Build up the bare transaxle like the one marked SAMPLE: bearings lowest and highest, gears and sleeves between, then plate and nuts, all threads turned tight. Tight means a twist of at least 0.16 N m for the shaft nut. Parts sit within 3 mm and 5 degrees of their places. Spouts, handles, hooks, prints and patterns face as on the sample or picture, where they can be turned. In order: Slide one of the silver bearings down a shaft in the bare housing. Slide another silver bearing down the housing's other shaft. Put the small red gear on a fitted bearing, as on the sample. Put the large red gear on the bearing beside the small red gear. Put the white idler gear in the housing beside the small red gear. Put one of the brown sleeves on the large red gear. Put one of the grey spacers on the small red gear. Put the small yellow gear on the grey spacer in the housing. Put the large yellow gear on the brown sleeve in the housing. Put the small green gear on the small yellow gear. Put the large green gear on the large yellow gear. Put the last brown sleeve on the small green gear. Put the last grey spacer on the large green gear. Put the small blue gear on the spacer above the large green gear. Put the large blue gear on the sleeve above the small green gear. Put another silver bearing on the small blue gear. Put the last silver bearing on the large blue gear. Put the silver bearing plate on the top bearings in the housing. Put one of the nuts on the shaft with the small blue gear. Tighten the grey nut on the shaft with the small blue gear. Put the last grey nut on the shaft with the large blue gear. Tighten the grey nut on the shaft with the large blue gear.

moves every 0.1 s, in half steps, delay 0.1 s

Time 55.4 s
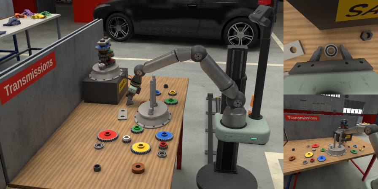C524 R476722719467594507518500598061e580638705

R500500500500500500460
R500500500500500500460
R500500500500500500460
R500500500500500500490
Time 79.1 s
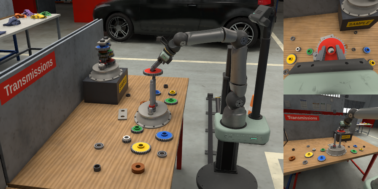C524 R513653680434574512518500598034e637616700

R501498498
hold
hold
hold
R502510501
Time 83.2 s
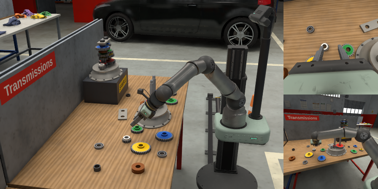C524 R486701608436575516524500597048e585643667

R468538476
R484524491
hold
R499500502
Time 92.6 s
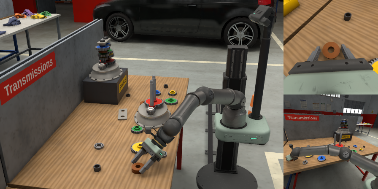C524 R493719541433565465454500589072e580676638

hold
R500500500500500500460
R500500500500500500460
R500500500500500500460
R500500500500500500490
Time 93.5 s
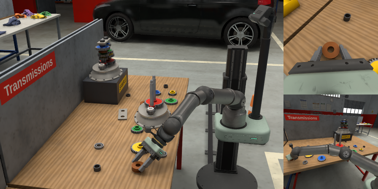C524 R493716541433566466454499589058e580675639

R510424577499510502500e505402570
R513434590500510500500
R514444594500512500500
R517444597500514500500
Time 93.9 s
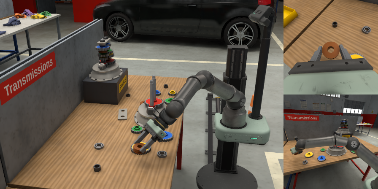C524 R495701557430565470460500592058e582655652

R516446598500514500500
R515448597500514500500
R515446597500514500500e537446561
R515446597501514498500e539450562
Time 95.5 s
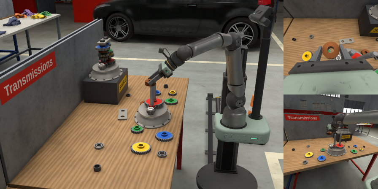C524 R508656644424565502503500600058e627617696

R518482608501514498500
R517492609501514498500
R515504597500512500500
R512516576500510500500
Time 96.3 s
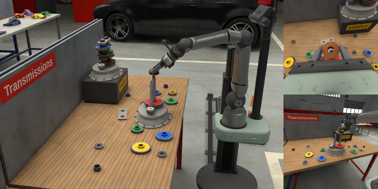C524 R514655680426566514518500598058e643616700

hold
hold
R501514498
R503532500
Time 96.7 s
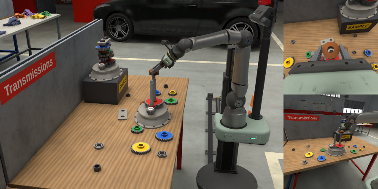C524 R514656680426566514518500598058e643616700

R500540500
R500542500
R500556500
R501572498
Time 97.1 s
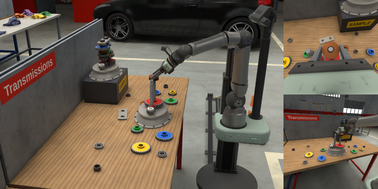C524 R514665680426565514519500598058e642616700

R501584498
R503590500
R501588498
R501578498
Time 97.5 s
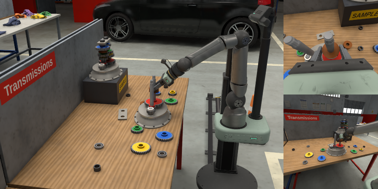C524 R514685680426565514518499598058e639616699

R503558500
R501536498500500500510
R501516498500500500509
hold
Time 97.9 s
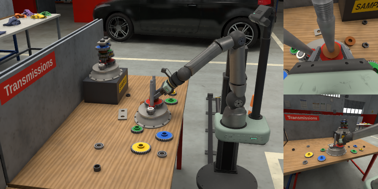C524 R514696679426565514519499598068e633616699

hold
hold
R500500500
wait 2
R521488497
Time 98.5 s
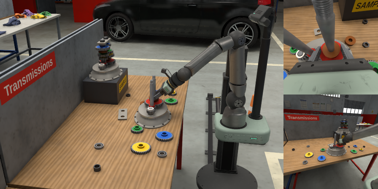C524 R514696679426565514518500598067e633616699

R544474501
R556470530498502499500
R551478557
R532488543e548502499
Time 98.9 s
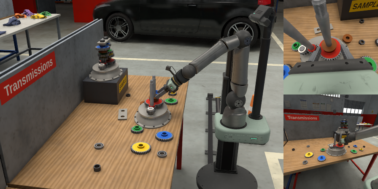C524 R522692682426566514519500598067e643616700

Re516502487
Re504502483
R500498500e503502481
Re503500481
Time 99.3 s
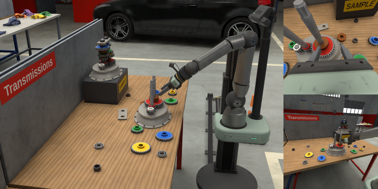C524 R526690687426566514519500598067e650616698

Re503502481
Re504502480
Re504502480
Re503504479
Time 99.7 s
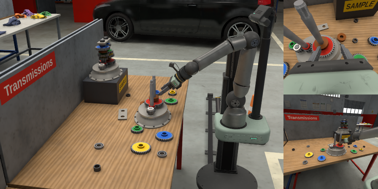C524 R526690687426566515519500598067e651616694

Re504504477
Re504504477
Re504504477
Re504504477
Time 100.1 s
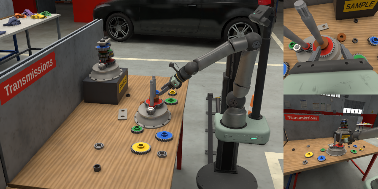C524 R526690687426566515519500598067e652617689

Re504504477
R502502513500500497480e503504484
R510506556500502497500e505500510
R516510592500504497500
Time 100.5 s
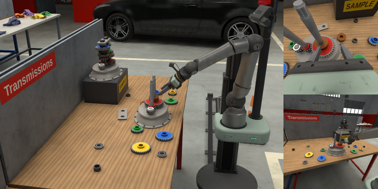C524 R526690688427567515519500598058e653618684

R518512605498504496500
R518512605498504496500
R520512606498506496500
R520510606500506497500
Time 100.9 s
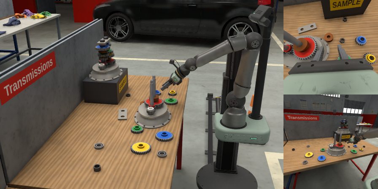C524 R529693710429569516522500598047e654617693

R520512606500504497500
R520514609500504497500
R518516608501506496500
R518516608501506496500
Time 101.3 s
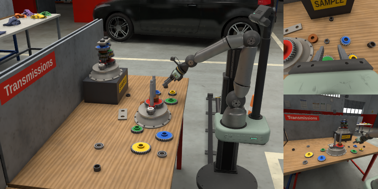C524 R533695734431570518525501597047e653616701

R517516609500504497500
R517514609500504497500
R518514608500506497500e456498515
R518518608498506496500
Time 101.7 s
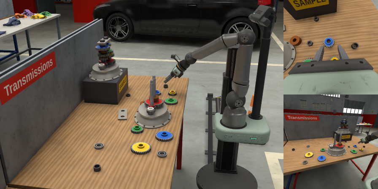C524 R537699757434572519528500596047e648616709

R517524607498504496500
R510530593501504498500
R501538567
R497540540
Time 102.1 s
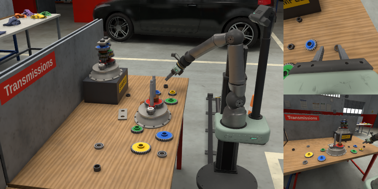C524 R540704780436574521532500595047e630616708

R497526516
hold
hold
R500500500
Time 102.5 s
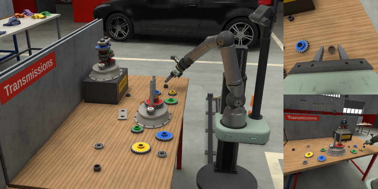C524 R540710785436574522532500595047e620618709

hold
hold
R495516503
R490530505
R488536505
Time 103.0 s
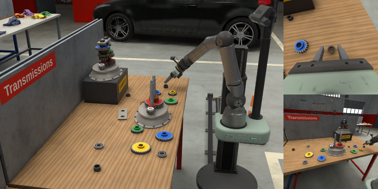C524 R539712785436574522532500595047e618618709

R492532503
R495528503
R499522502
R500512500
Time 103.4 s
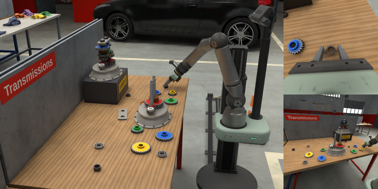C524 R537719786436574522532500595047e611621710

hold
hold
R500500500500500500460
R500500500500500500460
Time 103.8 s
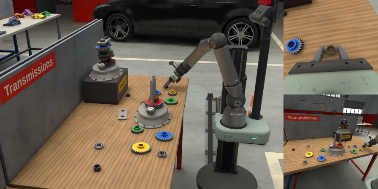C524 R537720786436574522532500595047e610621710

R500500500500500500465
hold
R500488497
R500464494
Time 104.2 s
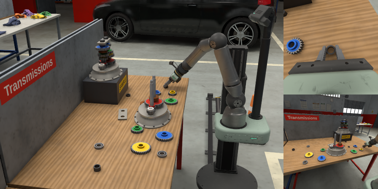C524 R537719786436574522532500595031e610621710

R496442480
R489428454498498499500
R485428434
R484440426500498500500
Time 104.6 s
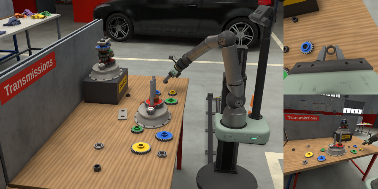C524 R536706779436574521532500595031e622618708

R484448420500496500500
R482448416
R482446413500498500500
R480446412500498500500
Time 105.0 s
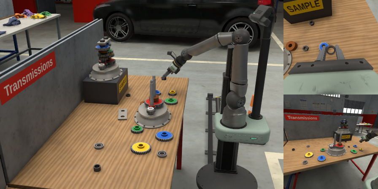C524 R532694761436574520529500596031e642616710

R482448413500498500500
R480448412500496500500
R482446411
R480446412498498499500
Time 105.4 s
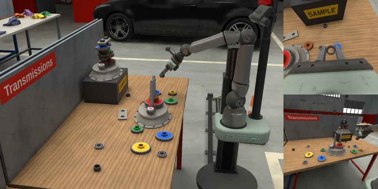C524 R528682741435574519527500596031e650616708

R480446412500496500500e503500484
R480446412500496500500
R480446412
R479448411500496500500
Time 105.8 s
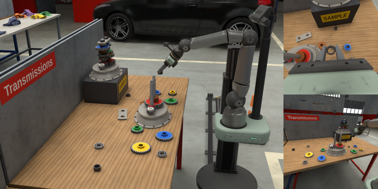C524 R524670721435574517525500597031e652616705

R480452409
R480454409499496502500
R479458408499496502500
R477464404500496500500
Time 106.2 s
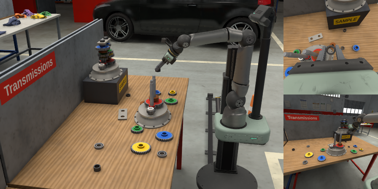C524 R519659701434574515523500597031e648616704

R477470401
R475478400500496500500
R475486400
R477496401500496500500
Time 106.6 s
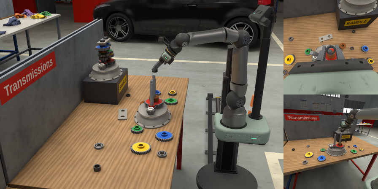C524 R514653679434574514520499598031e639615701

R479506414
R484516439
R492518464499498502500
R497510485
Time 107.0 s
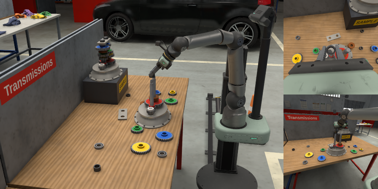C524 R510655662434574513519500598031e629616697

hold
hold
R500500503
hold
hold
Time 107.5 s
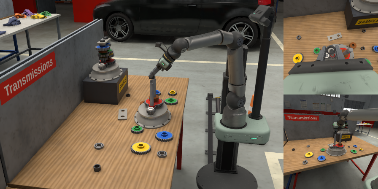C524 R510656661434574512518500598031e629616696

hold
R499500502
hold
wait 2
R503516500
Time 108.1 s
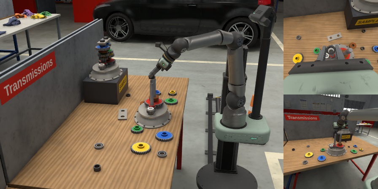C524 R510656661434574512518500598031e629616696

R503532500
R500540500
R500544500
R501558498
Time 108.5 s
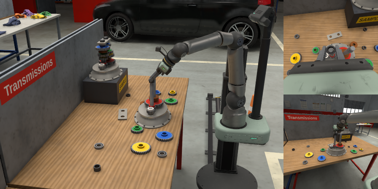C524 R510663662434574512518500598031e629616696

R500572500
R500584500
R500590500
R500588500
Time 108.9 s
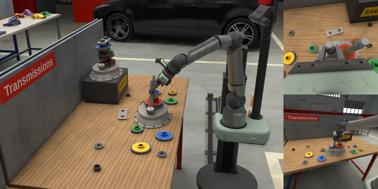C524 R510680661434574512518500598031e628617696

R500580500
R500558500
R500536500500500500510
R502516501
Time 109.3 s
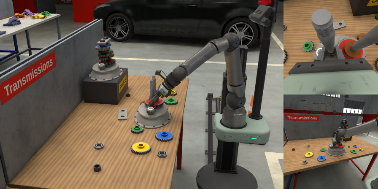C524 R510695661434574512518500598033e623618694

hold
hold
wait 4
R500500497
hold
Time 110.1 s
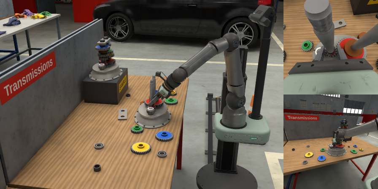C524 R510696661434574512518500598041e623618693

hold
hold
R521488497
R541476498
R558472518
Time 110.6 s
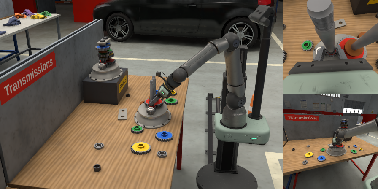C524 R512695661434574512518500598041e624617694

R561476536
R542484528
hold
R497502500500502497500
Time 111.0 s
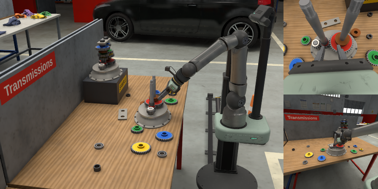C524 R523690666433574512518500598041e637616699

hold
Re504502493
hold
hold
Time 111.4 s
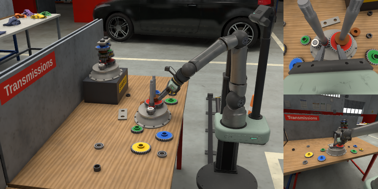C524 R523690666434574512519500598041e637616699

R508502518500500500508
R524506555e548498496
R533508584
R534510592500502500500
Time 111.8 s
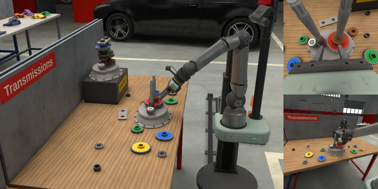C524 R525691672434574513519500598049e642616698

R533512594500502500500
R532510595
R530508597500502500500
R529510596
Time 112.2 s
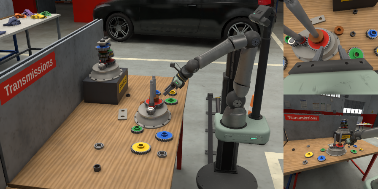C524 R533693693434574513520500598049e654616699

R530512594501502498500
R530512594501502498500
R529512596500502500500
R529514596500502500500
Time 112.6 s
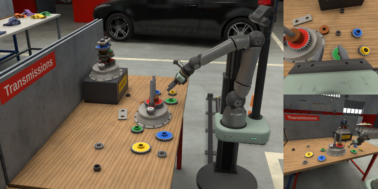C524 R539695714434574514521500598049e661617703

R529512596e514504520
R530510594501502498500e511504512
R527512594501504498500e504502514
R526518593e494500516
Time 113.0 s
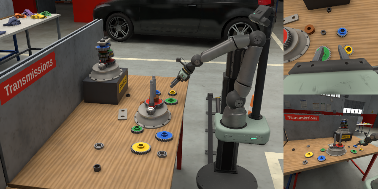C524 R546698735435574514522500598049e665619708

R519530579e481496516
R507540551e469494515
R499536526e471494512
R498520511502502501500
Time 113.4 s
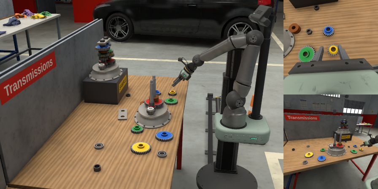C524 R549705752435574515523500597049e661618712

hold
R500502500500500500500
hold
hold
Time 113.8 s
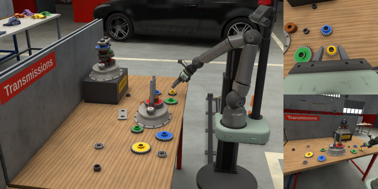C524 R549707753435574516524500597049e659618713

hold
hold
Re492496485
hold
Re489496482
